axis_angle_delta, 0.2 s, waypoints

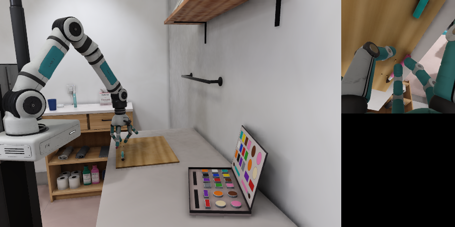R 286 427 58, 0 0 -100, -98 19 0, 23, tips 0 -20 146, 113 -37 129, 11 16 147, -12 16 147, -113 -37 129. Base. Camera 717 -851 474, -12 97 -20, 99 12 -2

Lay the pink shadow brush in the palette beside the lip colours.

position: -2.5 2.8 -0.1; rotation: 0.01 0.01 1.00 9.5; gripper: 2.3; thumb: 0.0 0.0 0.0; index: 0.0 0.0 0.0; middle: 0.0 0.0 0.0; ring: 0.0 0.0 0.0; little: 0.1 0.1 0.1
base: 0.0 0.0 0.0
